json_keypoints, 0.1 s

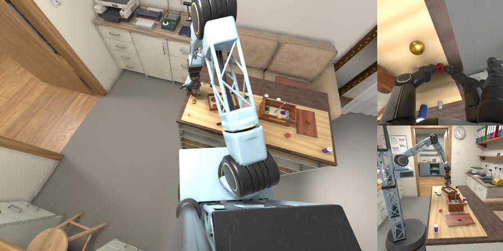R 720 130 34, 0 -1 -100, 70 71 -1, 16, tips 0 -21 176, 30 112 167, 0 18 178, -30 113 166. Camera 1 200 952, 43 -2 -90, -5 -100 0
{"arm": {"points": [720.7, 130.4, 153.7, 707.7, 117.2, 33.8, 732.7, 142.4, 33.6], "thumb": [0.0, -21.0, 175.9], "index": [30.3, 112.0, 166.9], "middle": [0.0, 17.8, 178.1], "ring": [-30.3, 112.5, 166.2]}}

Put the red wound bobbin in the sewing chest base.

{"arm": {"points": [720.3, 129.2, 161.5, 713.1, 121.7, 41.5, 727.6, 136.3, 41.5], "thumb": [0.0, -16.5, 175.1], "index": [30.3, 110.4, 167.9], "middle": [0.0, 12.2, 176.3], "ring": [-30.3, 111.6, 167.1]}}
